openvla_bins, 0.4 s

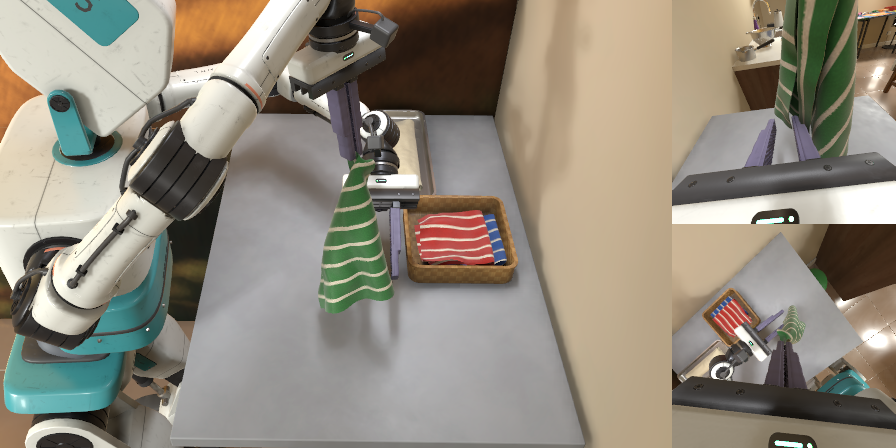R 21 -109 943, 14 75 65, -74 51 -43, 3. L 76 78 1078, 0 94 -34, -100 0 0, 30. Base. Camera 938, 0 -73 -68

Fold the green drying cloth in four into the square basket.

128 128 128 128 128 128 5 128 128 128 128 128 128 28 128 128 128
